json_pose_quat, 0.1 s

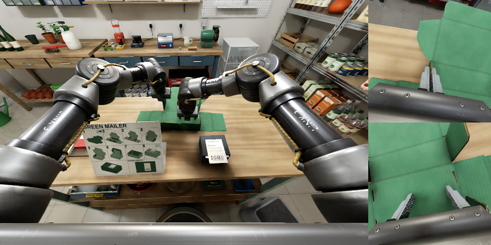R 645 -21 878, 43 -2 -90, -6 -100 0, 79. L 764 131 911, 41 -2 -91, -6 -100 0, 4. Base. Head 0 49. Camera 124 0 1419, 66 0 -75, 0 -100 0
{"right": {"position": [0.645, -0.021, 0.878], "rotation": [0.006, 0.975, -0.028, 0.222], "gripper": 0.079}, "left": {"position": [0.764, 0.131, 0.911], "rotation": [0.005, 0.978, -0.028, 0.208], "gripper": 0.004}, "base": [0.000, 0.000, 0.000], "head": [0.000, 0.848]}

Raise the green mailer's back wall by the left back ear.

{"right": {"position": [0.646, -0.022, 0.865], "rotation": [0.006, 0.976, -0.027, 0.216]}, "left": {"position": [0.765, 0.130, 0.910], "rotation": [0.005, 0.978, -0.028, 0.207], "gripper": 0.000}, "head": [-0.001, 0.847]}
